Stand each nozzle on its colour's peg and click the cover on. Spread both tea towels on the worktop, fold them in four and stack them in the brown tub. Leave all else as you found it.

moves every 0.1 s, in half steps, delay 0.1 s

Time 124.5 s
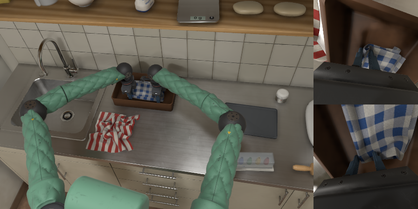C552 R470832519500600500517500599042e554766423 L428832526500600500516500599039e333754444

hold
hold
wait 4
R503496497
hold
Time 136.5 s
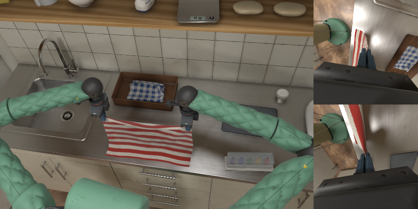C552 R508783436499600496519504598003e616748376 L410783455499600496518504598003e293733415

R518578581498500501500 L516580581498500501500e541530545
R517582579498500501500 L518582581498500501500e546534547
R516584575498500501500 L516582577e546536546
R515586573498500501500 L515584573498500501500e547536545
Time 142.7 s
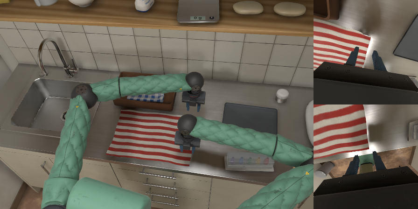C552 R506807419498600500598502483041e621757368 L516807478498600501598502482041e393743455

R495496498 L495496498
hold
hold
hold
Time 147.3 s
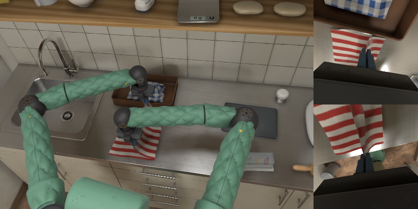C552 R436811431508600498598492481003e557756423 L448811493507600499598493481003e329747442

R426556513501500496500 L428556512498500494500
R438556511501500496500 L436554512498500494500
R448554510501500496500 L446552510500500494500
R454552508500500494500 L452552508500500494500
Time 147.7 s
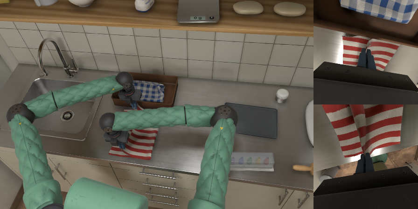C552 R422823434512599498597488481003e540761428 L434823496511599498598489481003e318755436

R456550507500500494500 L456548507500500494500
R458546506499500496529 L458544506498500494529
R473528503499498498500 L473528503
hold
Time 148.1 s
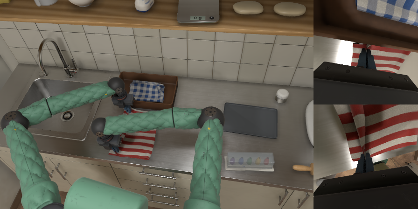C552 R414832436515599497597484481003e530766430 L425832498515599496597485481009e311760432

hold
hold
hold
hold
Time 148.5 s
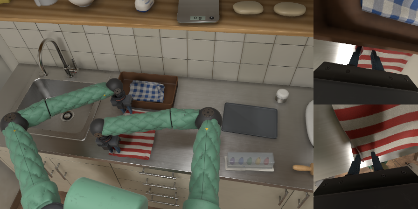C552 R414832436515599497597484482032e530766430 L426832498515599497597485481032e311760432

hold
hold
hold
hold
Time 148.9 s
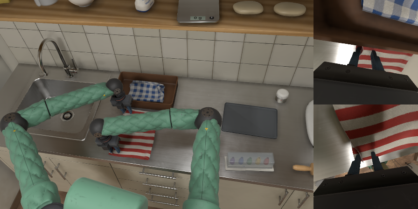C552 R413832436515599497597484482032e530766430 L425832498515599497597485481032e311760432

hold
hold
R504498499 L503496497
L506496498
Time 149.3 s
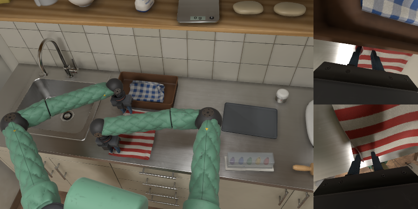C552 R414832436515599497597484482032e530766430 L425832498515599497597485481032e311760432

hold
hold
hold
R497466497e492482503 L495466498e504490501
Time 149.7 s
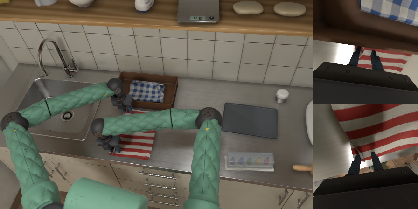C552 R414832436515599497597484482032e530766430 L426832498515599496597485481032e312760433

R493436498 L490436497e495474498
R493418498500496500500 L488418491502494499500
R502432495500490500503 L488432479500488500503
R515452495501478502500 L489450468499478503500
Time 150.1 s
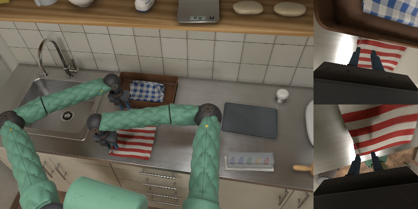C552 R413818436515599498598485486032e530758430 L423818496515599498598484487032e308754430

R528476495499468503500 L491476456499468503500
R535494492498462501500 L492494446499462503500
R535498492498460501500 L491498444499460503500
R534498488499460503500 L490500442497460503500
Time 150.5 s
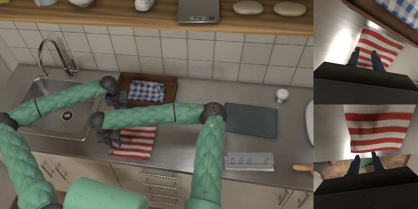C552 R420817435514599501598486514035e536756429 L421817485514599501598486514035e303752426

R535498490497462503500 L491498444497462503503e485500488
R535498490499462503503 L491498444499462503500e482496485
R537500489499462503504e537500491 L493498443499460503500
R537500489499462503500 L493500443499462503500
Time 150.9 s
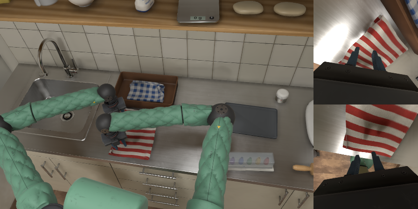C552 R427817433511599503591488540039e545757427 L419817474511599503591488540038e298751422

R537496491499460503500 L493496443498462501500
R534502488498462501500 L492502441496462501500
R533498491498462501500 L489498444497460503503
R535498490497462503500 L491498444499460503500
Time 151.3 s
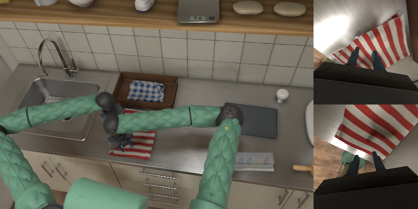C552 R432817432510599505579489561039e553756424 L417817464509599505579490561038e294751419

R537500489497460503504 L490500442499460503505
R537500489499462503500 L493500443499462503500
R534498488499462503505 L491498444497462503500
R532498489499462503500 L491498444497462503500
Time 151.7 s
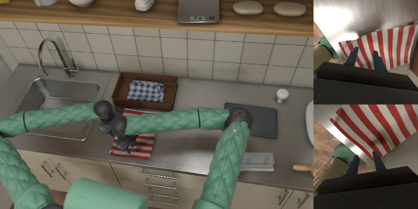C552 R440818430506600505559492580044e562757421 L415818453506600506559492581043e291751416

R535498490499460503500 L490500442499460503500
R535500490499460503500e538500481 L492500441499462503500
R537500489498462501500 L490500442499462503503
R532498489498466501500 L492498448499466503500
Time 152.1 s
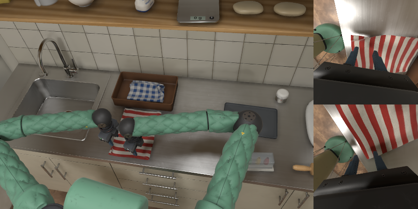C552 R446818428503600506535494594044e570756416 L413818442503600506534493594046e289752413

R526498491499470503503 L493500456498470501500e496498495
R517498494499480503500 L496498470498480501500e502496499
R511498496500490500500 L499498484498488501500e505500502
R505498496500496500500 L501498491
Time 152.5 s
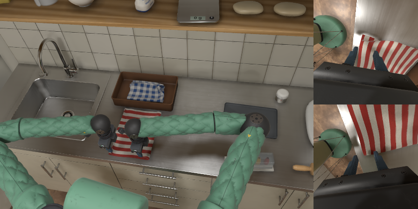C552 R450818427501600505520495598047e575757414 L412819435501600506519494598046e288751412

hold
hold
hold
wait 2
R504528501 L501528497
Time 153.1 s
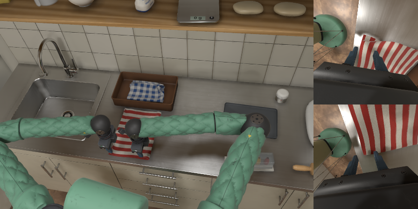C552 R451818427501600505519495598047e575757414 L412819435501600505519495598046e288751412

R505560502 L499558498
R508580504 L500576500499500503500
R508572504 L500570500
R504550501 L501550497
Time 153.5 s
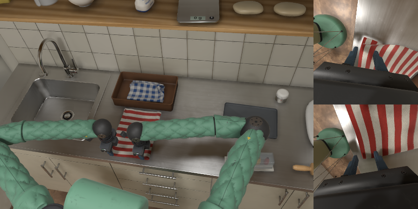C552 R451830428501600505519495598047e575766413 L412830435500600504519496598046e289758414

R501524497500500500487 L501524497502500499488
R501506497502500499500 L501504497504500499500
R501504497504500501474 L501504497504500499475
R501504497506500500500 L501506497506500498500
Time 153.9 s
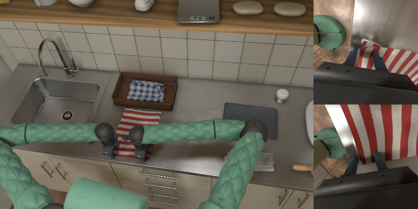C552 R451835428501600505519495598035e575767413 L411835435501600505519495598033e289759413

R504504505506500500490 L501504504506500500490e501500502
R503504503508500497490 L501504502508500499490e503496501
R503504501509500497493 L502504499508498499493e500504500
R502504499508500497494 L501504497506498498494
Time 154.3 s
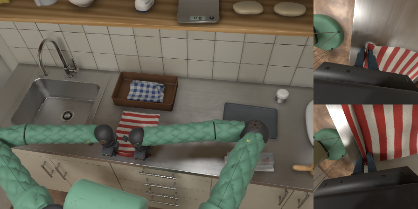C552 R452835428502600509519490598006e575767413 L412835435501599511519489598008e288758413

hold
hold
hold
hold
R505478513492500503500 L504480511492500501500
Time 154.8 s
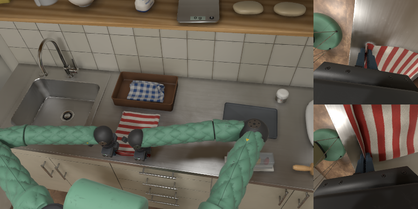C552 R451835428502599512519488597003e575766413 L411835435502599512518488598008e288759412

R509452531484498503500e508478497 L508454529484498503500
R513430550482498504500e506466498 L513430550482498504500
R515422561486498503500e504464501 L516420564484500503500
R519420572492500503500e499466503 L516418577e534464531
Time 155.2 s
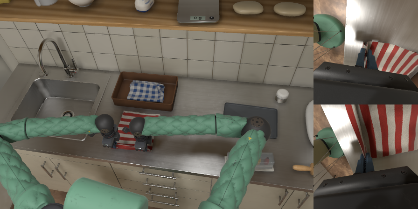C552 R453824438500600501518499598003e577760413 L413824445500600501517499598008e292754416

R519426578496500501500e496472506 L518426583496502501500e535464532
R519438584498502501500e489472506 L520438588e542466536
R519466584498502501500 L520466586498502501500
R519494584496502501500 L518494587496502501500
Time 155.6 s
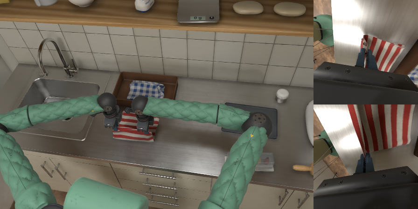C552 R457812458499600498519502598003e576754413 L417812465499600498519502598008e299748422

R520516586494502500500 L518516589494502502500
R519544584492502501500 L520544586492502503500
R518556581492500503500e468538518 L518556583492502503500e558524543
R517560573492500503500e464538519 L517560573492502503500
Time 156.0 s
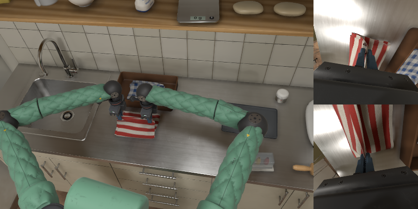C552 R460819473498600492520508598003e572759415 L420819482498600492520508598004e308751430

R516554564492500503500 L514554563492500501500
R512550553492500503500 L512550553492500501500
R511544543492500501529 L509544545492500503528
R507526525 L507526527494500502500
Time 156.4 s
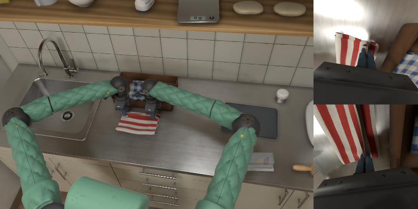C552 R463831487497599484519516597005e566766418 L423831495496599484520516597004e317756436

hold
R501496497 L501496497
hold
hold
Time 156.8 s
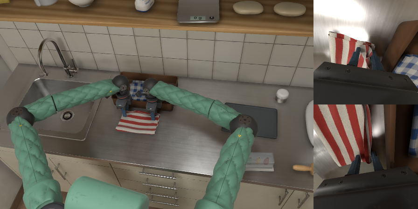C552 R463832487497599485519515597032e565766418 L423832495497599484520516597032e318756437

hold
hold
R502498499
hold
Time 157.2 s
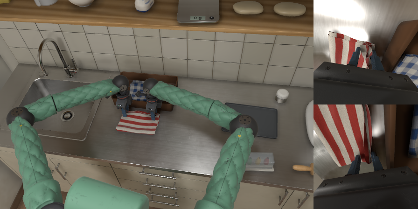C552 R463832487497599485520516597032e565766418 L423832495497599484520516597032e319757437

hold
R503470501 L502472499
R503444503 L503446503
R503426501e488466508 L503424501
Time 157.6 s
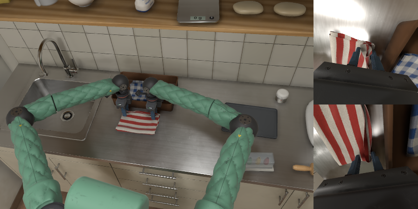C552 R463827488497599485520515597032e565764418 L423827496497599484520516597032e318755437

R501430491503500501507 L501426491503500501508e508472504
R495446468508500499500 L496448465510500499500
R488472441518500498515 L492472439518500496515
R482498419522500497500 L486498418521498495500
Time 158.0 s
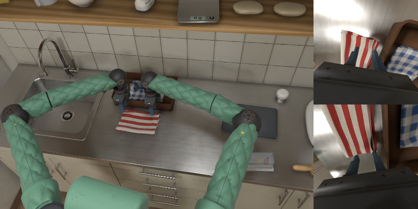C552 R462817480498600494520507598047e569757417 L422817488498600493520507598047e313750433

R482500417522500497505 L487500415524498496506
R484502425520498495500 L489504421520500497500
R488504434516498497500 L491504431516500497500e468504475
R492504454510500499500 L494504453511500496500
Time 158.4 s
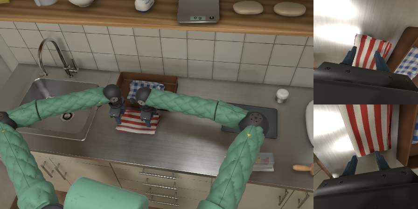C552 R458818465501600507519493598052e574756414 L419818473501600507519493598053e302750425

R497502473506500500500 L497500473
R500498489502500499500 L500498487502500499500
R501498496
hold
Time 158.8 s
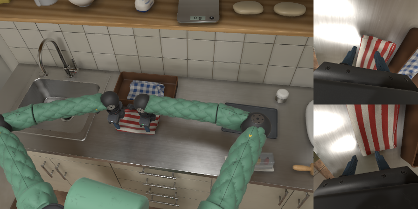C552 R458818464501600509519491598052e575756413 L419818471502600509519491598053e300750423

hold
R503488527498500501496e486500509
R506478559494500502487e476496515 L501496497
R508470590492500501500e461494522 Le506502506
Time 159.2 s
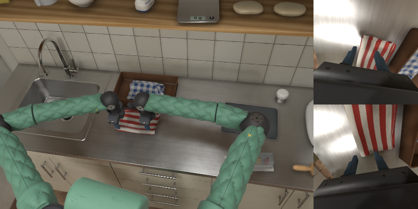C552 R458816470501600507519493598039e573755415 L419818471502600509519491598053e300749423

R510472600490500501492e452500525
R509474611492500501500e443504531
R508478614494500502494e438504530 Le508500506
R509484616e431504533
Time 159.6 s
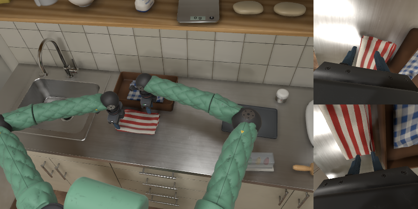C552 R460811492500600500519500598025e564753420 L419818471502600509519491598053e300749423

R510496613502500499493e428510529 Le504514505
R509496616e418508533
R507508612502500499500e411516531
R507520593e417520529
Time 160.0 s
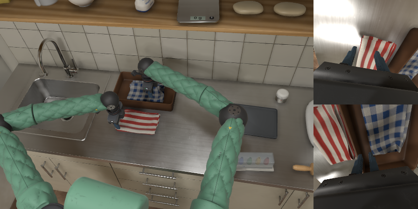C552 R461812519500600499519501598018e550754425 L419818471502600509519491598053e300750423

R507538568
R506552542
R507566527504500499497
R512564521
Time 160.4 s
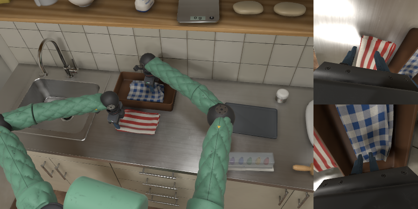C552 R462823527500600499519501598018e541760428 L419818471502600509519491598053e300750423

R517548519
R528530520501500502500
R533510520e475510507
R539500520e477508506
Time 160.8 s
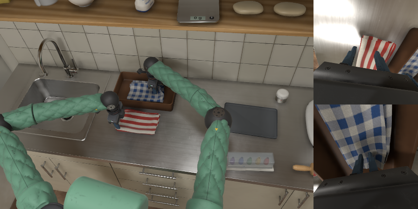C552 R467830533500600500519500598015e540764428 L419818471502600509519491598053e300750423

R538498523e472510505
R540500522
R537502521
R536502519
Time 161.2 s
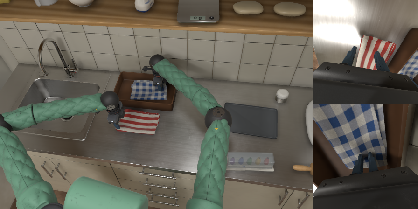C552 R474831537500600500519500598015e540764428 L419818471502600509519491598053e300750423

R534498518
R530490513
R519476506
R506452492
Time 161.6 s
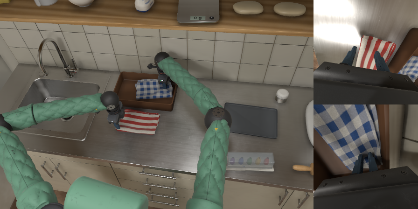C552 R480829541500600500519500598015e540764428 L419818471502600509519491598053e300750423

R490432476
R479422465
R474426462e493466505
R481446471
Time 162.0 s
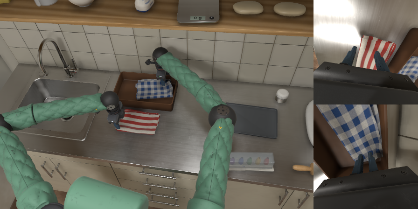C552 R476816535500600500519500598015e545757427 L419818471502600509519491598053e300750423

R490466482
hold
hold
R501496497
